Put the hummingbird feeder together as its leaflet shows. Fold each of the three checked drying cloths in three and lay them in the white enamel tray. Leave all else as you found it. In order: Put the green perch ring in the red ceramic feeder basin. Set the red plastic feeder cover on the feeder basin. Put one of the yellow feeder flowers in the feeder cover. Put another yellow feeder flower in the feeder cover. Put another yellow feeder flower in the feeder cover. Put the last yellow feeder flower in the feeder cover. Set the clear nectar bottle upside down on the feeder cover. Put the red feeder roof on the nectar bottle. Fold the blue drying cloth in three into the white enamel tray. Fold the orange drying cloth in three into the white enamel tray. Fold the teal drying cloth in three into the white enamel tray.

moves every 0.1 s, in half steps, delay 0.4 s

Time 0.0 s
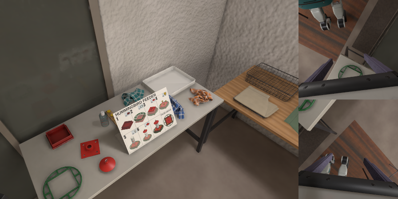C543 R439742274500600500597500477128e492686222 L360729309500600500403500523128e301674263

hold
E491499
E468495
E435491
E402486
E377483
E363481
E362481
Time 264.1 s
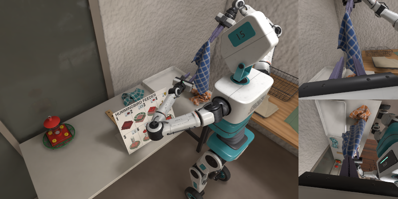C543 R604649551445579474557512419002e704634551 L578698524556510582583500444035e510695399

hold
hold
hold
hold
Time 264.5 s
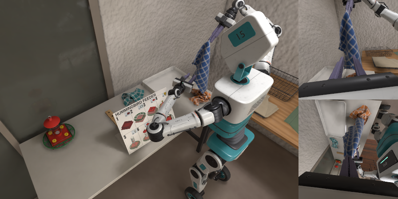C543 R604649551445579474557512419002e704634551 L578699524556510583583500444035e511696399

hold
hold
hold
hold
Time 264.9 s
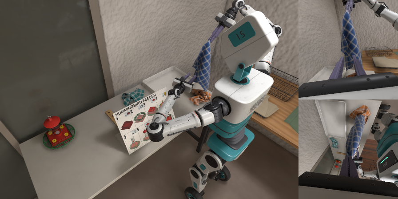C543 R604649551445579474557512419002e704634551 L578699524556510583583500444035e511696399

hold
hold
hold
hold
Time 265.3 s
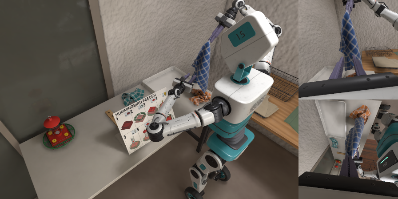C543 R604649551445579474557512419002e704634551 L578699524556510583583500444035e511696399

hold
hold
hold
hold
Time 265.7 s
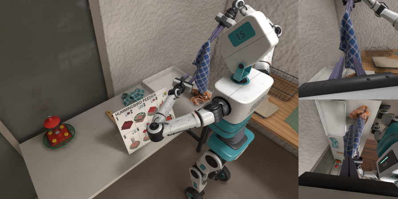C543 R604649551445579474557512419002e704634551 L578699524556510583583500444035e511696399

hold
hold
hold
hold
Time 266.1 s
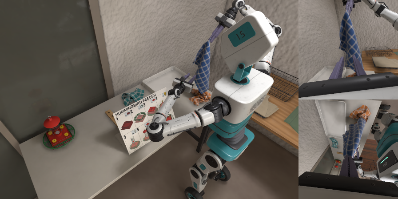C543 R604649551445579474557512419002e704634551 L578699524556510583583500444035e511696399

hold
hold
hold
hold
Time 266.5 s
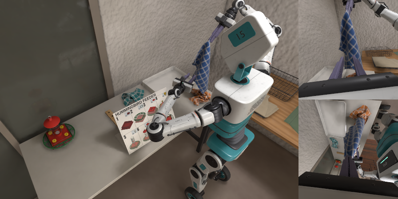C543 R604649551445579474557512419002e704634551 L578699524556510583583500444035e511696399

hold
hold
hold
hold
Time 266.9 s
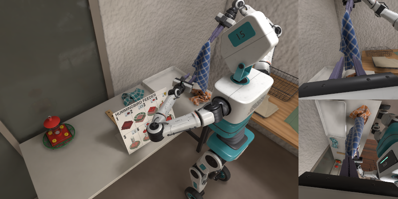C543 R604649551445579474557512419002e704634551 L578699524556510583583500444035e511696399

hold
hold
hold
hold
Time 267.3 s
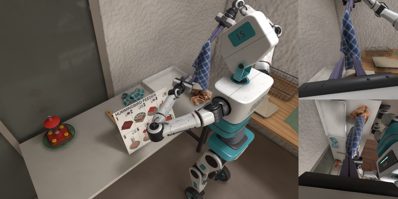C543 R604649551445579474557512419002e704634551 L578699524556510583583500444035e511696399

hold
hold
hold
hold
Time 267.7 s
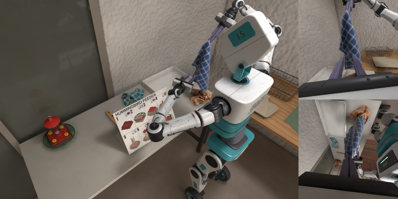C543 R604649551445579474557512419002e704634551 L578699524556510583583500444035e511696399

hold
hold
hold
hold
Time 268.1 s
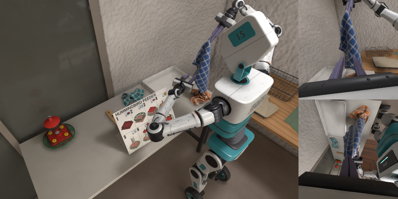C543 R604649551445579474557512419002e704634551 L578699524556510583583500444035e511696399

hold
hold
hold
hold
